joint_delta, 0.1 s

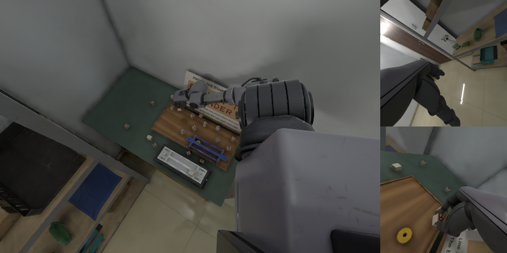R joints -24 41 76 47 -16 0, 295 -583 849, 5 0 -100, 98 -20 4, 5, tips 14 32 124, 22 60 125, 5 44 69, -11 40 61, -27 38 55. L joints -34 5 123 146 57 -149, 277 281 932, -1 34 -94, -92 -37 -12, 96, tips 15 12 123, 26 -105 124, 5 -106 125, -16 -106 122, -40 -102 103. Torso joints 661. Base. Head -83 66. Camera 167 -59 1751, 5 -40 -91, -99 -12 0

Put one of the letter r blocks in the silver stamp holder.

R411528614431505570495t503515495i499486494m500500497r500500498l500501498 L500502501500501501500t500500500r500500500 B500500500
